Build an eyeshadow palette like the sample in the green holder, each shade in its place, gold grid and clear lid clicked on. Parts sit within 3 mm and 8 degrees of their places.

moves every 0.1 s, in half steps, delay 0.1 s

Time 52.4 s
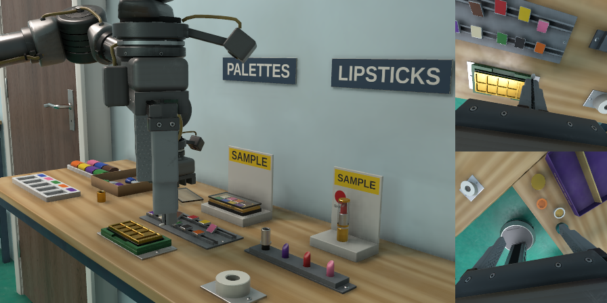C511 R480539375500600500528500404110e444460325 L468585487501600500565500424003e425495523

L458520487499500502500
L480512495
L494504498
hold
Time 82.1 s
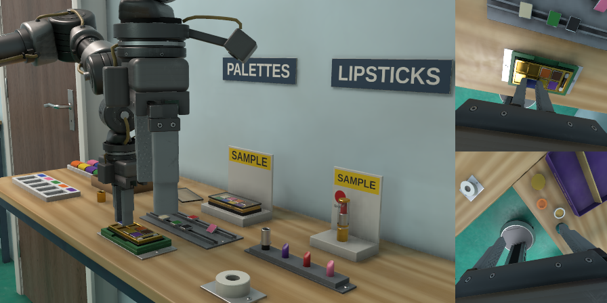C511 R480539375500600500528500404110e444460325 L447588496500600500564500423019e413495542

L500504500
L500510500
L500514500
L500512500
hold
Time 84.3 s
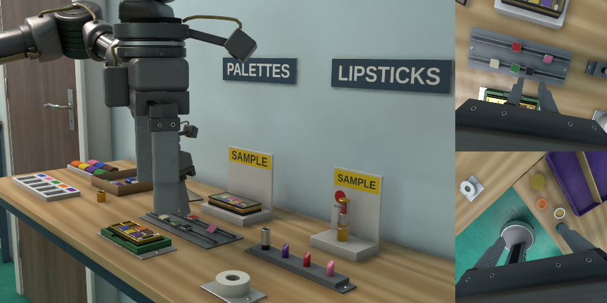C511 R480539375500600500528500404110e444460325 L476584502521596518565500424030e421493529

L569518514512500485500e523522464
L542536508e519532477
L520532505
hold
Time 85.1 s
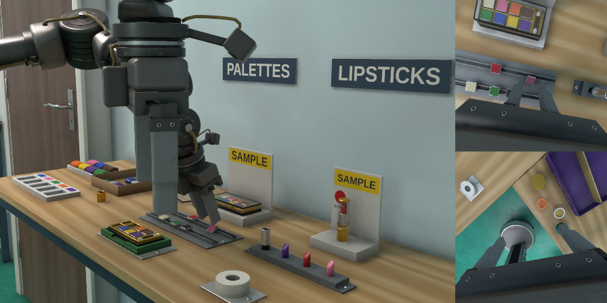C511 R480539375500600500528500404110e444460325 L489589505529593524564500424030e426498521

L498528499500502500500
L498530499
L498522499502502501500
L498512499
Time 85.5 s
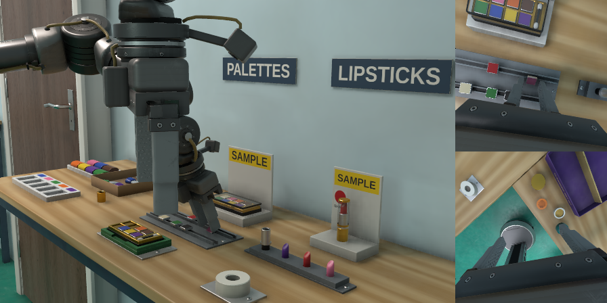C511 R480539375500600500528500404110e444460325 L489593505529593524564500423030e427500521

hold
hold
hold
L500500500500500500487
hold
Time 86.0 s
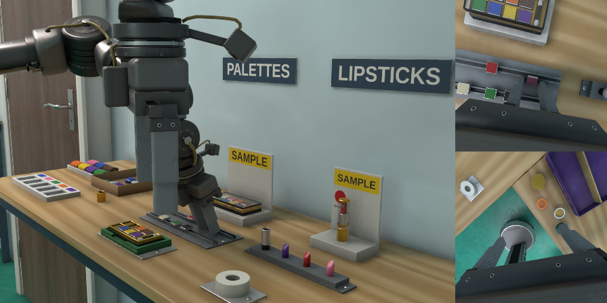C511 R480539375500600500528500404110e444460325 L489594504529593525564501423030e427501521

hold
L500500500500500500496
L500496500
L500482500497500501500
L494464500494500504500
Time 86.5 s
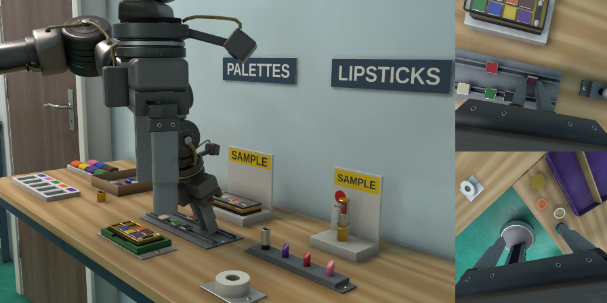C511 R480539375500600500528500404110e444460325 L489594504528593524564501423019e427501520

L475454498490500511500
L455454497485500518500
L447470494481500523500
L443488493477498528500
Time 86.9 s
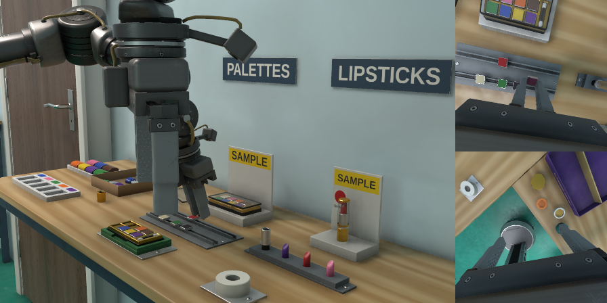C511 R480539375500600500528500404110e444460325 L483585504521596517563500423019e424496524

L436500490474498531500
L425502491474498531500
L417502488472500531500e477502541
L415500489474500531500
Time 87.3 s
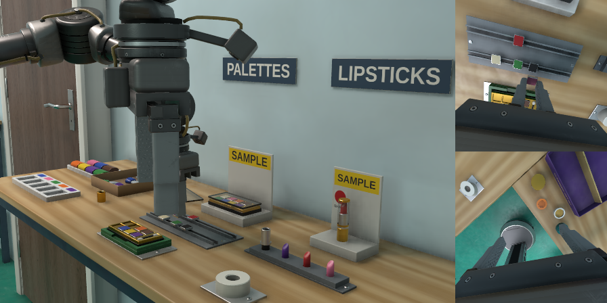C511 R480539375500600500528500404110e444460325 L470585502501600501564500423019e421496531

L415498489474500531500
L421500489475498529500e478498533
L437508491481500523500
L458514494488500517500
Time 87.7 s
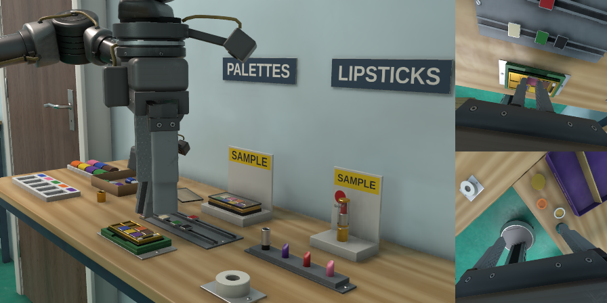C511 R480539375500600500528500404110e444460325 L454585500481597484565500424019e416496538

L478512497493500508500
hold
hold
hold
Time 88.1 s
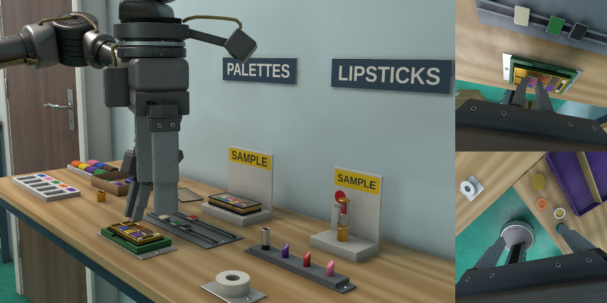C511 R480539375500600500528500404110e444460325 L450587499476595480564500424019e415497540

L500506500
L500512500
L500514500
L500512500
hold
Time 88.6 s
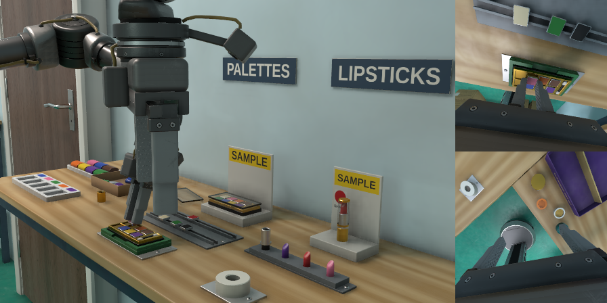C511 R480539375500600500528500404110e444460325 L450589499476595480564500424019e415498540

L500502500
hold
hold
L500500500500500500510
L500500500500500500508
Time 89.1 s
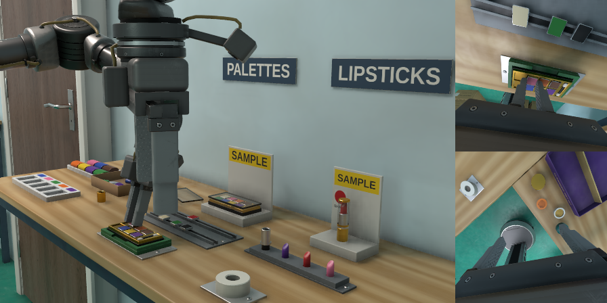C511 R480539375500600500528500404110e444460325 L450589499476595480564500424019e416499540

hold
hold
L502490501503500499500
L505472504503500497500
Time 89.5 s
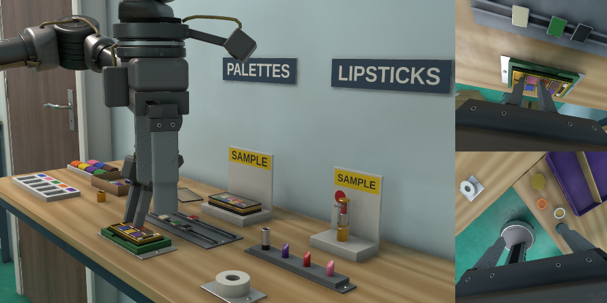C511 R480539375500600500528500404110e444460325 L450589499476595480564500424027e416499540

L521466514508502490500
L544476532515502482500
L570490548521504476500
L591498561525504471500
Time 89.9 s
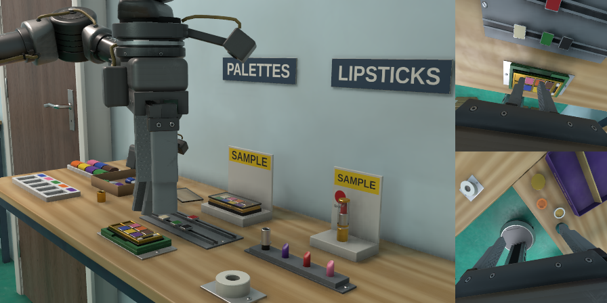C511 R480539375500600500528500404110e444460325 L456584503484598487564500423027e415495539

L584510557522504474500
L558522539515502482500
L529526521508500490500
L510516508
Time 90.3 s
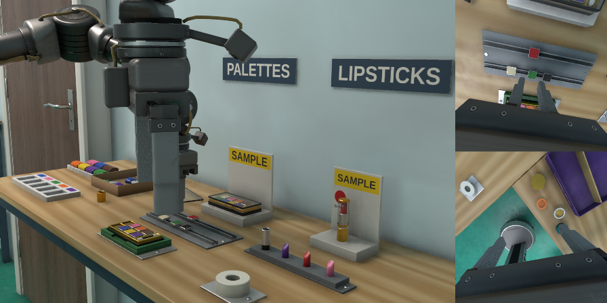C511 R480539375500600500528500404110e444460325 L470587513499600499562500422027e418494536

L501506503501500498500
hold
hold
L501512498e504502495
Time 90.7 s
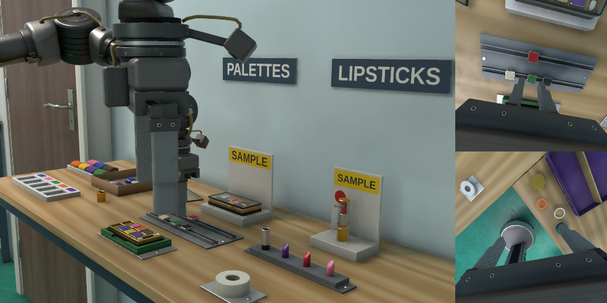C511 R480539375500600500528500404110e444460325 L471588513500600500562500422027e418496535

L500526500
L500530500
L499522502
L500512500
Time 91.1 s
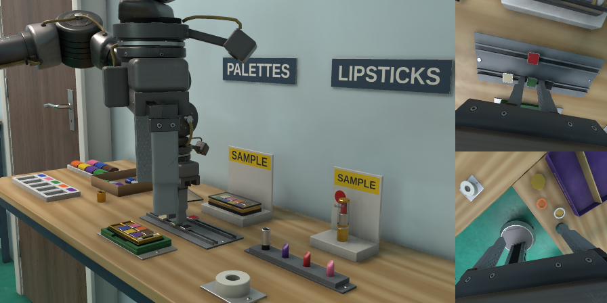C511 R480539375500600500528500404110e444460325 L471593513500600500562500422027e419497535

hold
hold
hold
L500498500500500500490
hold
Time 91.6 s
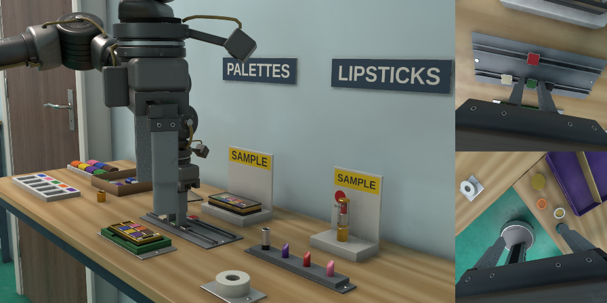C511 R480539375500600500528500404110e444460325 L471594513500600500562500422027e419499535

hold
hold
L498492499
L498478499500500500497
L485464495500500500497
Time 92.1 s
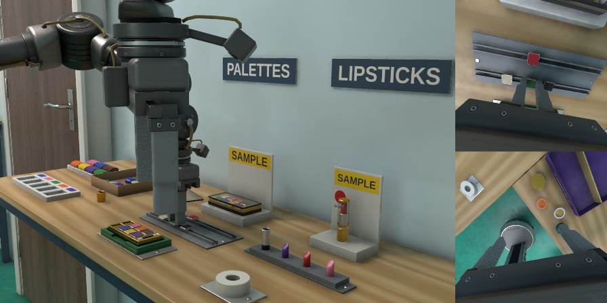C511 R480539375500600500528500404110e444460325 L471593513500600500562500422019e419498535

L463458485500498500497
L438466472
L420482464500498500500
L408494460500498500500e469484534
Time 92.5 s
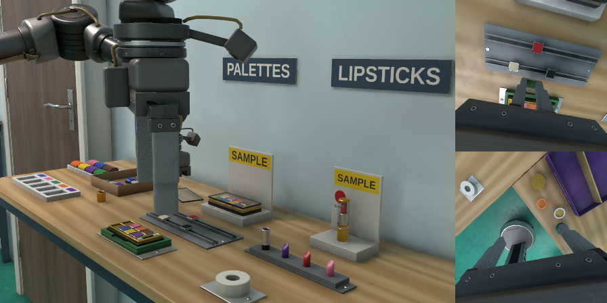C511 R480539375500600500528500404110e444460325 L465586510500600500563500422019e415493539

L406500461500496500500e474488527
L419506465
L440514473499498502500
L465516486
